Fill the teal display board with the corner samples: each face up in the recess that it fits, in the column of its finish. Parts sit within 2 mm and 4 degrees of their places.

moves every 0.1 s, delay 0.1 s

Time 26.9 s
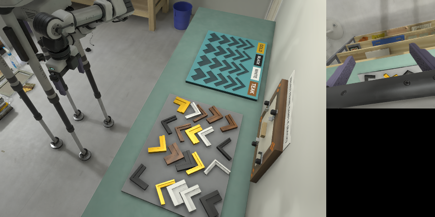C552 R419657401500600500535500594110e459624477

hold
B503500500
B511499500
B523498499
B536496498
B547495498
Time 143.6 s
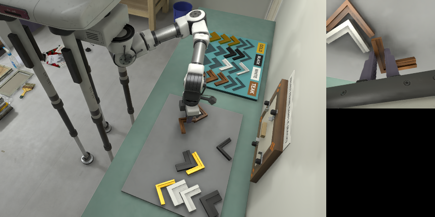C552 R530713400500600500509500400017e540650488

R515497515500521500500
R515498515500521500500
R514499515500521500500
R514500515501521500500
R514499515501521500500
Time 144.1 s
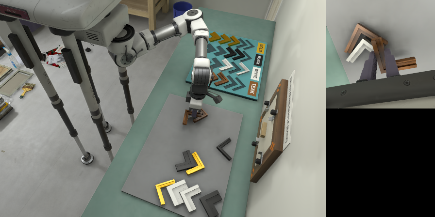C552 R537712407500600499477499403017e537653496

R515499514500521500500
R515500515500521500500
R515500515500521500500
R514500515500521500500
R514500515500521500500
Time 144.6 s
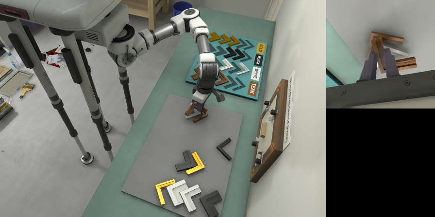C552 R545712415500600500440500420017e535656503

R515500515500521500500
R515500515500521500500
R514500515500521500500
R514500515500521500500
R515500515500521500500
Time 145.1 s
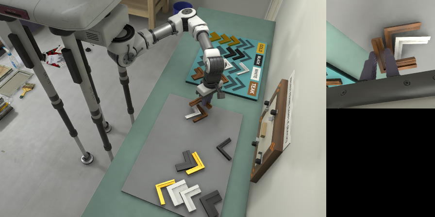C552 R552712422500600500415500447017e532659509

R515500515500521500500
R515500515500521499500
R514500515500521499500
R514500514500521500500
R514500514501521500500
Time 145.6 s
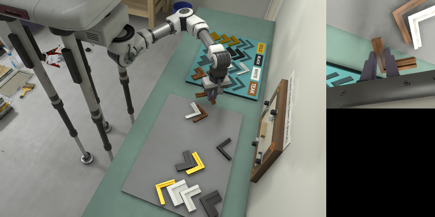C552 R558712429500600500403500477017e529661513

R515500515501520500500
R515500515500521500500
R515500515500521500500e497508505
R514500515500521500500
R514500515500521500500
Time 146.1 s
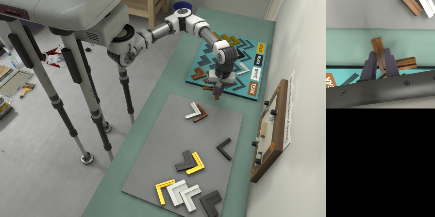C552 R566712436500600500401500513017e527663516

R514500515500521500500
R515500515500521500500
R515500515500521500500
R515500515500521500500
R514500515500521500500
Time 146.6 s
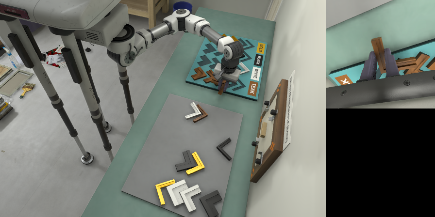C552 R574712445500600500414500551017e525665519

R514501515500521500500
R514501515500521500500
R514502514500521500500
R515502514500521499500
R515503515500520499500
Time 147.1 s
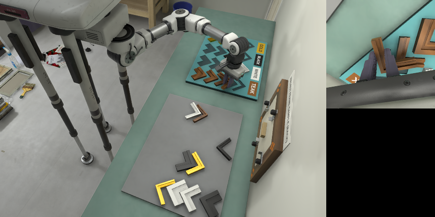C552 R581713452500600499438500578017e524666520

R514504515500518500500
R513505514501515500500
R509508510501509500500
R505509505500504500500
R502507502500501500500
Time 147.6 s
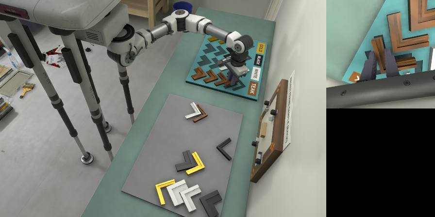C552 R587716458500600500459500591017e524667521

hold
hold
hold
R500504500
R500508500
R500510501500501500500
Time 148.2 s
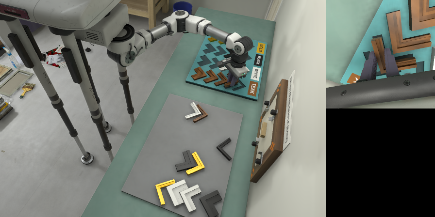C552 R587718459500600500459500591017e524668521

R500508500
R500506500
R500505500
hold
hold
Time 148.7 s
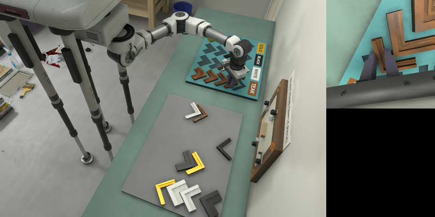C552 R587721459500600500460500592017e524670521

R500501500500500500510
R500501500500500500507
hold
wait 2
R500501500
R500500500
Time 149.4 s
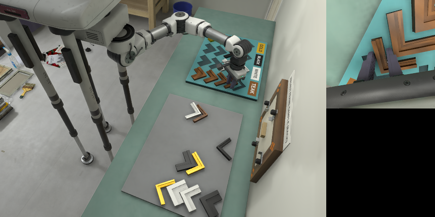C552 R587721459500600500460500592024e524670521

R500494500
R499487499
R496479490
R491476478
R485480463
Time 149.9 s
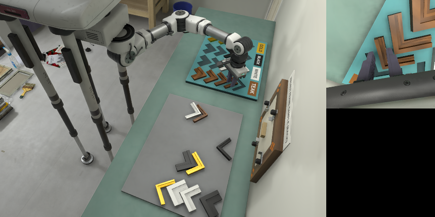C552 R586715456500600500460500592024e524668520

R480488452500500500514e515497481
R477494446
R477497444
R477499444
R477500444
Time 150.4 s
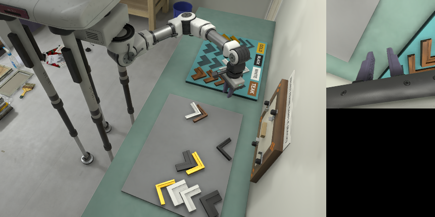C552 R576710432500600500460500592034e531665510

R476501444
R476500444
R477500444
R477500444
R477500444
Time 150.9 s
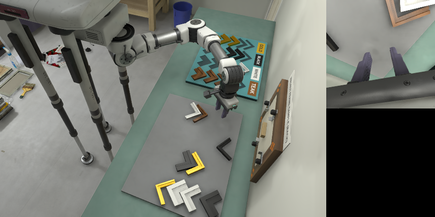C552 R564711404500600500460500592038e540663492

R477500445
R477500445
R477500444
R476499444
R476499444e500502446
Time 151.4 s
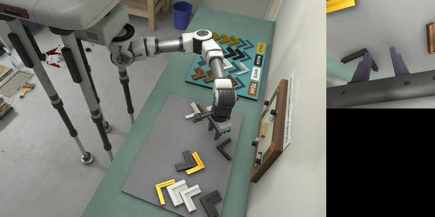C552 R553711376500600500460499592038e545661467

R476500445e497503446
R477500444e493501447
R477500444
R477500445
R478501447
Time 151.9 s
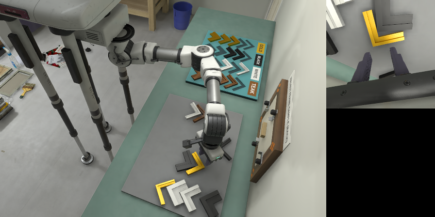C552 R541711348499600501460499592038e543661439

R479503450
R482504457
R485506466
R490506476
R493505484
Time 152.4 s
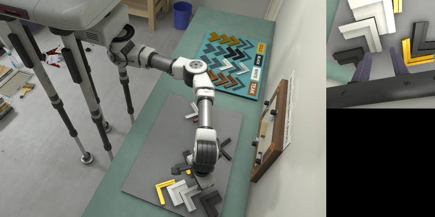C552 R532713327499600501460499592038e534661416

R497503492
hold
hold
hold
R500505500
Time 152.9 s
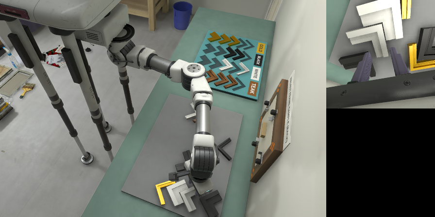C552 R531714324500600501460499592038e531661412

R501511499
R501517500
R501517500
R500515500
R500512500
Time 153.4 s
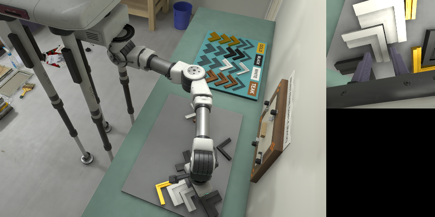C552 R531720323500600501460499592038e532664413

hold
hold
hold
R500500500500500500480
hold
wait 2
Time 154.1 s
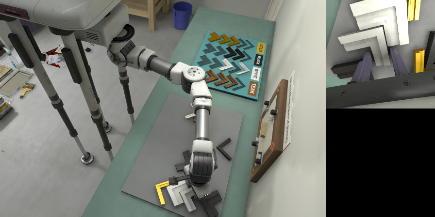C552 R531723323499600501460499592038e532666413

hold
hold
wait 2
R500493500
R500486501
R502479508500498500500
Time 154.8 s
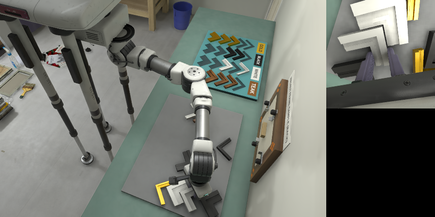C552 R531721323500600501460499592028e532665413

R504478517500495500500
R506483527500489500500
R508489534500484501500
R509495537500481501500
R509497538500480501500
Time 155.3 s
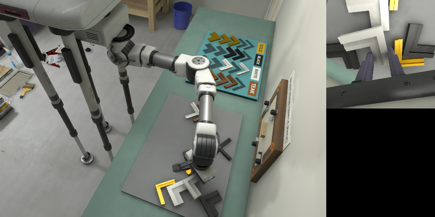C552 R534713335499600500445500584028e537661422

R508499538501479500500
R509500538501479500500
R509500538501479500500e510503538
R509500539500480500500e509504539
R509500538500480501500e507502538
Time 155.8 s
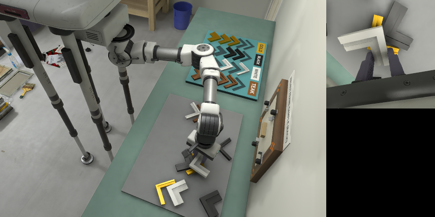C552 R538712354500600500419500559028e543660441

R509501538500480501500
R509501538501479500500
R509500538501479500500
R510500538500480500500
R510500538500480500500
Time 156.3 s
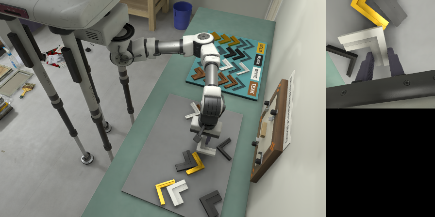C552 R542712373499600500404499527028e546660460

R509500539500480500500
R509500539501479501500
R509500538500479501500
R509500538500480500500
R509500538500480500500
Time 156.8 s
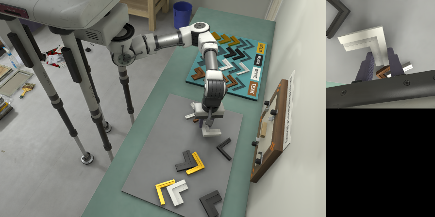C552 R547712390499600500400499495028e544659480

R509500538501480500500
R509500538501479500500
R509500538501480500500e486502534
R509500538500480500500
R509500538500480500500
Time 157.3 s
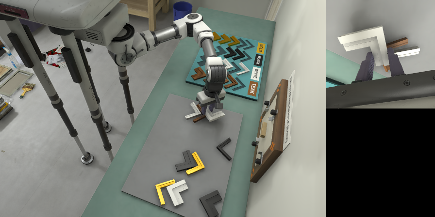C552 R551712410500600500408500460028e538659498

R509499539500479500500
R509500539500479500500
R510500538500479500500
R510500538501480500500
R509500538501480500500
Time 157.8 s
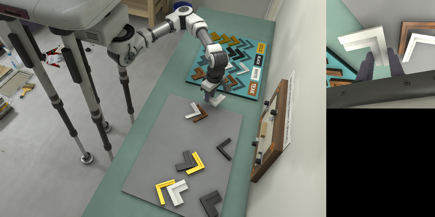C552 R556712431500600499431499428028e528659514

R509500539500480500500
R509500539500479500500
R509500538500479500500
R509500538501480500500e479503520
R509500538500480500500e479502518
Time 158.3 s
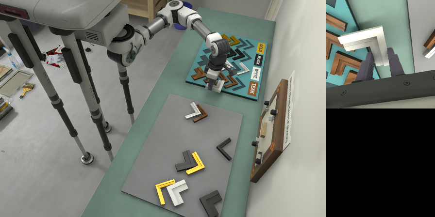C552 R560712450500600499461499408028e517658527

R509500538500480500500e479501517
R509500539500479500500e479500516
R509500539501479500500
R509500539501479500500
R509500538500480500500
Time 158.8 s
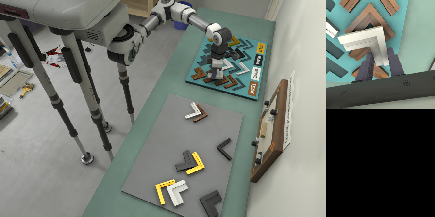C552 R565712467500600499492499400028e506659535

R509500538500480500500
R509502538500480500500
R509503538501480500500
R508505535500482500500
R507506531500486499500
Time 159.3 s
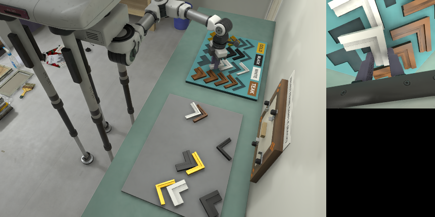C552 R569713488499600499530500405028e498659540

R505509520500491499500
R503510510
R501507503
R500503501
hold
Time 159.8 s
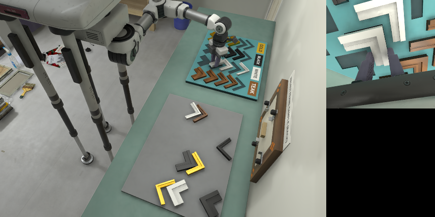C552 R571717495500600499541499409028e495661542

hold
R500504499
R500508500
R500509500
R500507500
R500506500
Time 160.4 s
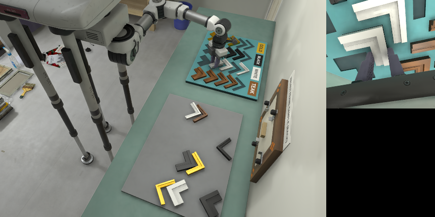C552 R571719495500600499540499409028e495662542

R500505500
R500503500
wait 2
R499501500500500500510
R499501500500500500507
hold
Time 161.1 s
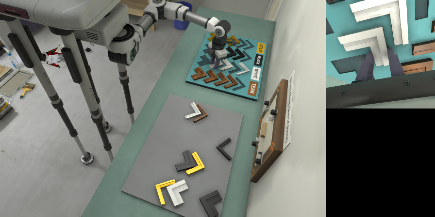C552 R571721495500600499540499409028e495663542

hold
hold
hold
R500497500
R500491500
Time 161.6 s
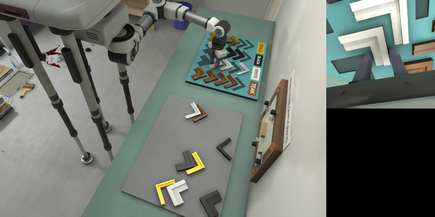C552 R571721495500600499540499409035e495663542

R499483495
R495477485
R490478470500501500500
R485484457e512494493
R482491447500502500506e517495490
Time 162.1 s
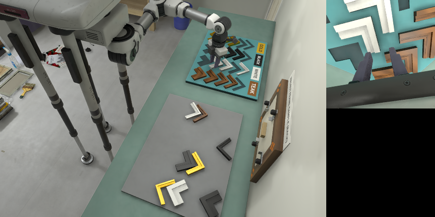C552 R568712488500600499540499408035e496658541

R481496444e520495488
R481498443500502500500e524495485
R480500443
R480501443499502501500
R480500444
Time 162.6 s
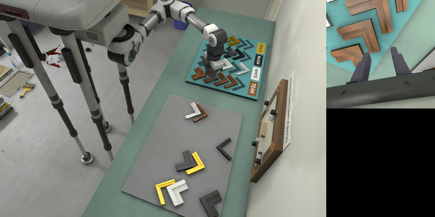C552 R559711460501600500537500407041e506656535

R480500444500502500500
R480500443500502500500
R480500443
R481500444500501500500
R480500444500502500500
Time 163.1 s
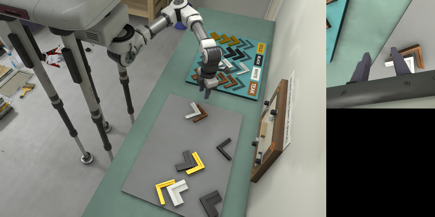C552 R549711432500600500535500406041e522652520

R480500443e530497454
R480500443499502500500e528500451
R481500443499502500500
R480500444
R480500444500502500500
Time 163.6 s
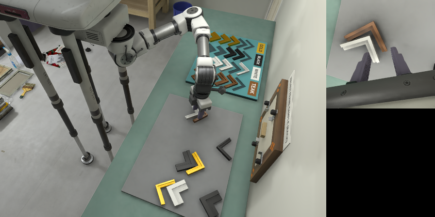C552 R539711403500600500532500405041e537650496

R480500443
R480499443499502500500
R480499444499502500500
R480500444
R481501445500502500500
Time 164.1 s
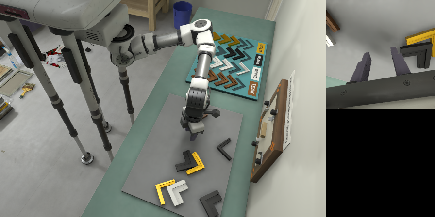C552 R529711375500600500529500404041e543648466

R482502447e497506445
R484503453499502500500
R486505461
R489506470499501499500
R493506479500501499500
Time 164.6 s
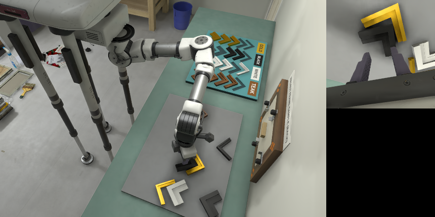C552 R521712352499600500526500404041e541650440

R496504488
hold
hold
hold
R500500500
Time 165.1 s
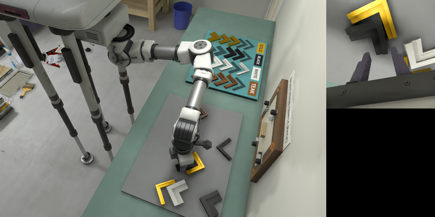C552 R519714347500600500525500403041e540651434

R500501500
R500505500
R500511500
R500516500
R500517500
R500514500
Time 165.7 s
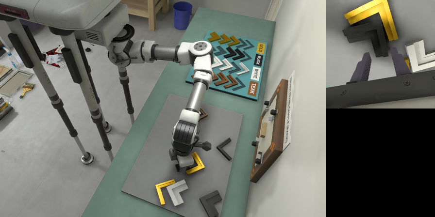C552 R519717347500600500525500403041e540652434

R500511500
R500507500
hold
hold
R500499500500500500477
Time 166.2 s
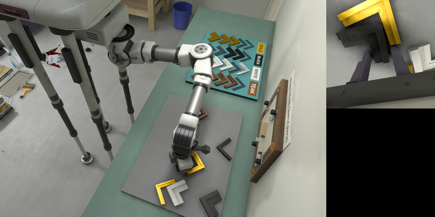C552 R519722347500600500525500403041e540655434

hold
hold
hold
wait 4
R500494500
R501487502
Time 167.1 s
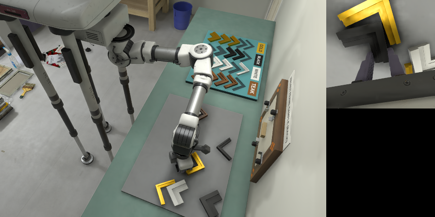C552 R519722347500600500525500403028e540655434

R503480509
R506478520
R512482534
R517489546500499501500
R519495553
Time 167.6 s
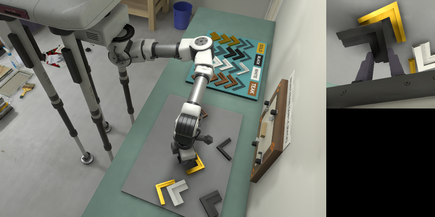C552 R521714354500600500525500403028e542650442

R519497555500498500500e504500557
R519499555
R519500555501498500500
R520501556
R519500556
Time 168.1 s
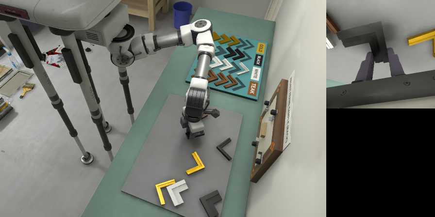C552 R530712379500600499528499404028e543649470

R519500555500499500500
R519500555500498500500
R520501555e479505553
R520500555501498500500e477507550
R519500555
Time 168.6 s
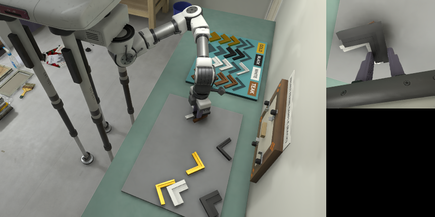C552 R541712409500600499530499405028e535650499

R519500555501498500500
R519500555
R519500555500498500500
R519500555
R519500555
